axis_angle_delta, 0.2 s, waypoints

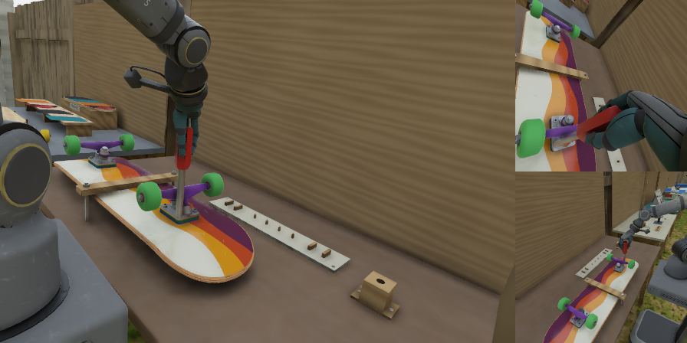R 368 97 235, 0 0 -100, 74 67 0, 21, tips 13 25 106, 19 61 107, 3 57 107. Base. Camera 33 -398 377, 72 64 -28, 68 -72 14

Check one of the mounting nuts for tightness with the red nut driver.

position: 0.0 0.0 0.0; gripper: 0.6; thumb: 0.0 1.1 -0.3; index: -0.1 -0.5 0.0; middle: 0.1 -0.4 -0.1
base: 0.0 0.0 0.0
